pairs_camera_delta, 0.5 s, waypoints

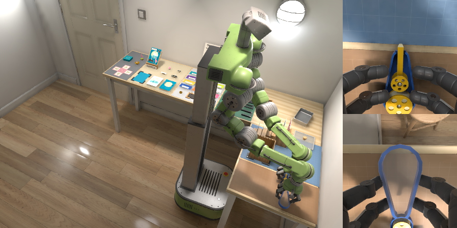R 624 453 1372, -3 74 68, -91 -30 29, 43, tips 18 -28 145, 18 31 146, -18 23 146, -18 -21 146. L 686 393 1504, -3 74 68, 90 31 -29, 28, tips 18 22 131, 18 -21 131, -18 -21 131, -18 21 131. Base. Camera 1301, 3 -74 -68

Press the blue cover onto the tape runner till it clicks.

R: position x=+0 y=+0 z=+0 grip=-15 thumb thumb_x=+0 thumb_y=+32 thumb_z=-14 index index_x=+0 index_y=-46 index_z=-22 middle middle_x=+0 middle_y=-44 middle_z=-25 ring ring_x=+0 ring_y=+41 ring_z=-21 | L: position x=+9 y=-25 z=-16 rotation rx=+0.1 ry=-1.8 rz=-1.7 grip=-2 thumb thumb_x=+0 thumb_y=-1 thumb_z=+0 index index_x=+0 index_y=+1 index_z=+0 middle middle_x=+0 middle_y=+0 middle_z=+0 ring ring_x=+0 ring_y=+0 ring_z=+0 | base forward=+0 left=+0 turn_left=+0.0
